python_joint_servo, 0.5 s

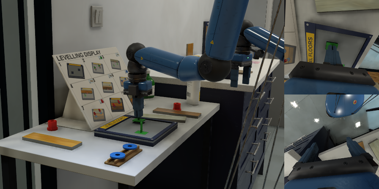R joints 5 -23 136 0 -113 -5, 279 -234 1025, 0 0 -100, 0 100 0, 94. L joints -1 4 95 3 -100 108, 456 202 938, -2 -4 -100, -96 -29 4, 2. Torso joints 845. Base. Camera -417 1165 1290, 65 -73 -21, -74 -67 2
right.servo_j([0.088, -0.402, 2.366, 0.000, -1.964, -0.088])
right.gripper.move(0.094)
left.servo_j([-0.010, 0.071, 1.650, 0.045, -1.745, 1.879])
left.gripper.move(0.002)
torso.move(0.845)
base.move(0.000, 0.000, 0.000)

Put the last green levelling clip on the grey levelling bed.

right.servo_j([0.087, -0.401, 2.365, 0.000, -1.964, -0.087])
left.servo_j([0.009, 0.080, 1.610, 0.067, -1.723, 1.860])
left.gripper.move(0.004)
